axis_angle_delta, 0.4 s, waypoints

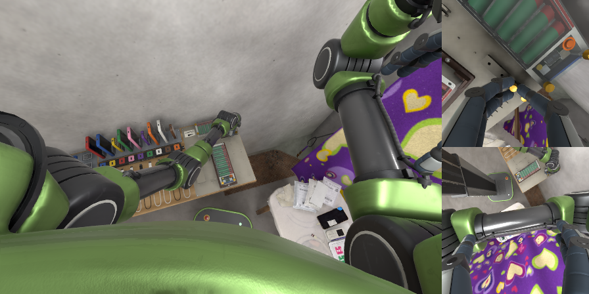R 271 -207 1622, 0 0 -100, 100 0 0, 126, tips 0 -75 146, 12 74 147, -12 74 147. L 609 32 878, 0 0 -100, 91 -41 0, 4, tips 0 11 146, 12 -10 147, -12 -9 147. Base. Head 10 66. Camera 93 10 1814, 40 7 -91, 17 -99 0

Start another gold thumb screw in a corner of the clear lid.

right position: 0.0 0.1 0.0
left position: 0.0 0.0 -0.2; gripper: 0.0; thumb: 0.0 -1.0 -0.4; index: 0.0 0.6 -0.3; middle: 0.0 0.7 -0.3
base: 0.0 0.0 0.0
head: -0.1 -0.1
